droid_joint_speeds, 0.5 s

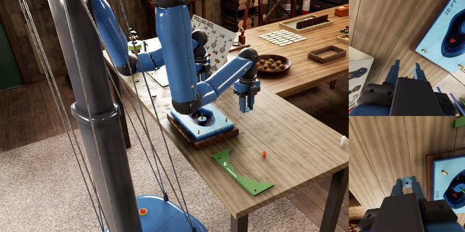R joints 7 -3 108 0 -105 104, 415 -255 84, 0 0 -100, -94 35 -1, 27. L joints -31 9 98 0 -107 -58, 430 2 103, 0 0 -100, -100 -1 0, 39. Torso joints 777. Base. Camera -600 -900 830, 57 61 -54, 69 -72 -8

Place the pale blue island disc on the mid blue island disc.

[-0.51, -0.44, 0.56, 0.00, -0.12, 0.51, 1.00, 0.00, 0.00, 0.00, 0.00, 0.00, 0.00, 0.59, 0.000, 0.000, 0.000, 0.000]
